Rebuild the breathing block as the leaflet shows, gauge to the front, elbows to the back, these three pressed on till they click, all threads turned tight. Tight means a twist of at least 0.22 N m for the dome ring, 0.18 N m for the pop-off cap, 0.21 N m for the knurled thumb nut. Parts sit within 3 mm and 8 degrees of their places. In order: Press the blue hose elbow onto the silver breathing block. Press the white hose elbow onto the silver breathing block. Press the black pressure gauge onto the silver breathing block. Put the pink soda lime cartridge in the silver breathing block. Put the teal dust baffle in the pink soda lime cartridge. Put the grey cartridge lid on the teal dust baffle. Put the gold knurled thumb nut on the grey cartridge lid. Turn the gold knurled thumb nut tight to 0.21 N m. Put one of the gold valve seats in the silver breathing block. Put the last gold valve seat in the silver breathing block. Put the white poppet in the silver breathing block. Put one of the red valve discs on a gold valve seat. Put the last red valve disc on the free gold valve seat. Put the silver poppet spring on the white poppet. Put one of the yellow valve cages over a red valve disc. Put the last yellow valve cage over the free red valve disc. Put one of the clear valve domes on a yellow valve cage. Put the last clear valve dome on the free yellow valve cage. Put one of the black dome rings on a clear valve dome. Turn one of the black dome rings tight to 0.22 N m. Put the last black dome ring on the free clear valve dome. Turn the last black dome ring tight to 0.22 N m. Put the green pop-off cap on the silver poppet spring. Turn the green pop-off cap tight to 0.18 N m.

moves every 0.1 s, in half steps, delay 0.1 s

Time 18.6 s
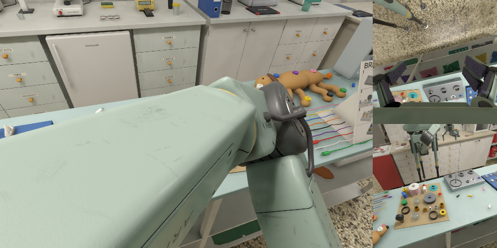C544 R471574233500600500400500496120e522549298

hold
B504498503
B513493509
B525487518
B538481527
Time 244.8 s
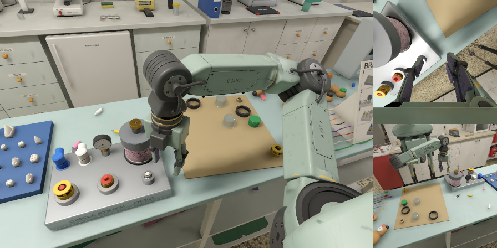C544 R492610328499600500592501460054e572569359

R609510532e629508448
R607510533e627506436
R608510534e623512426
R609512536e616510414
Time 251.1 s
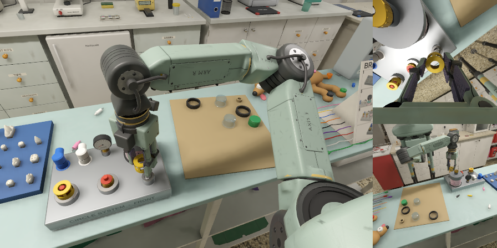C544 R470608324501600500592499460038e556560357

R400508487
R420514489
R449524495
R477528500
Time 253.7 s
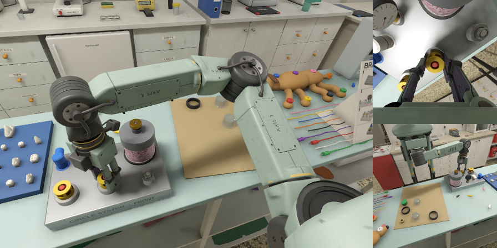C544 R450621321500600500592500460039e532566357

R500502500500500500510
hold
hold
hold
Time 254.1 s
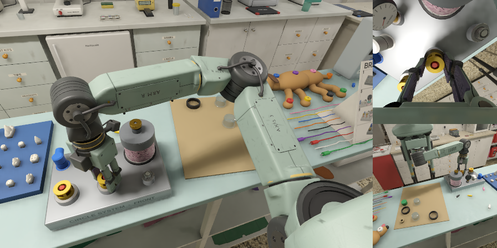C544 R450621321500600500592500460044e532566357

hold
hold
R500486500
R500466500
R500440500e499480491
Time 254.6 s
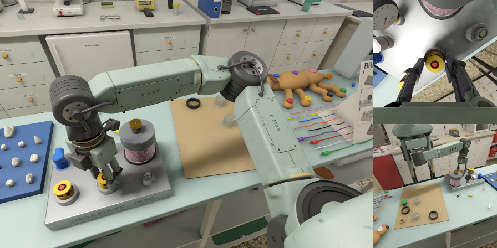C544 R450619321500600500592500460049e532566357

R504422502
R517420506
R539432515
R569452527
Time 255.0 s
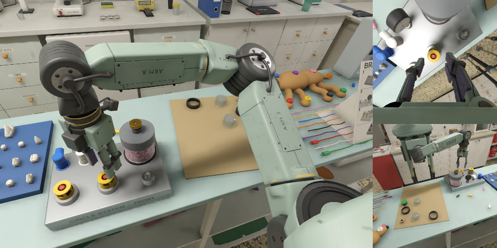C544 R452604321500600500592500460049e534560354

R592466539500500500513e591502514
R603482546
R604494551499500498500
R602504552
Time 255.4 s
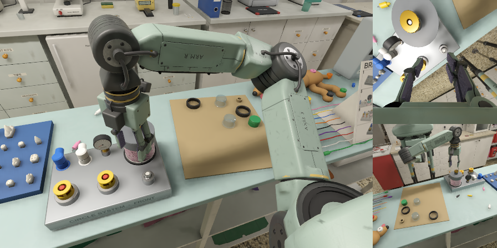C544 R471598330499600500592501460057e552560357

R601508555e603536502
R599512558e602538496
R597516564e611516477
R594520566e607506465
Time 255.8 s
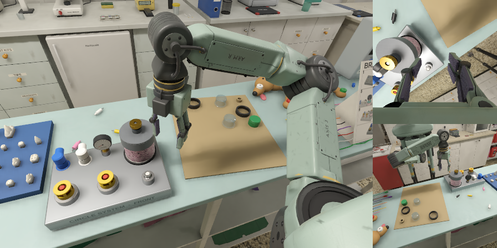C544 R492599341499600500592501460062e574566357

R595522568e606500455
R590522571e590510459
R587524574e582510457
R583526575e570506457
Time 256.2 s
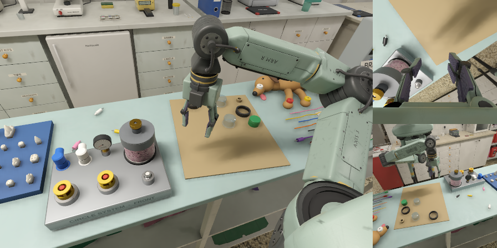C544 R511604356500600500592500460062e596567349

R582530577
R577530580e548512467
R572534581e539502468
R572536583e532506475
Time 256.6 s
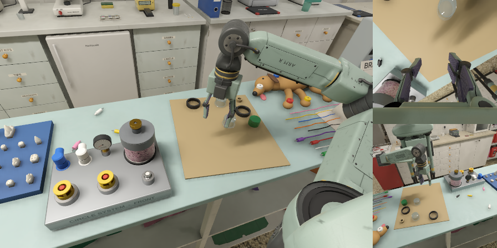C544 R528610372500600499592500460062e609570341

R570538584e523524489
R560542579
R551544572
R535540552
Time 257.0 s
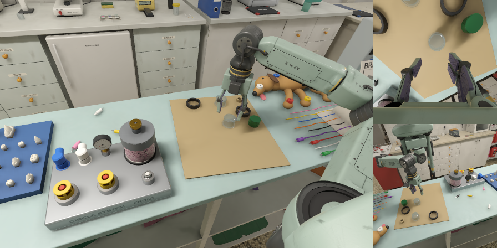C544 R542618389500600499592500460062e614574338

R519530528
R504516511
hold
hold
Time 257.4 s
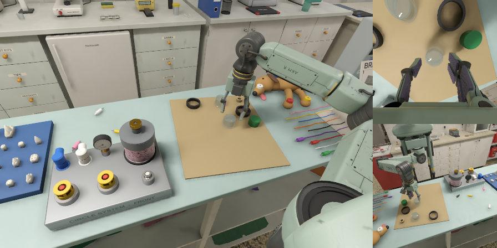C544 R546624395500600499592500460062e615578339

hold
R499500498
hold
hold
